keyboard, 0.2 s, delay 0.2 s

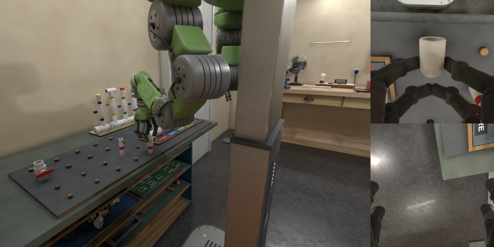R 224 233 1256, 0 100 0, -74 0 67, 126, tips 18 -74 147, 18 74 147, -18 74 147, -18 -74 147. L -184 332 812, 0 100 0, -54 0 -84, 21, tips 19 18 145, 18 -19 145, -18 -5 141, -18 5 141. Base. Camera 417, 0 31 95, 100 2 0

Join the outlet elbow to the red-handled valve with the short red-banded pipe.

L> a19 r12 s21 x15 thumb 0 11 9 index 0 -15 13 middle 0 -14 12 ring 0 15 12
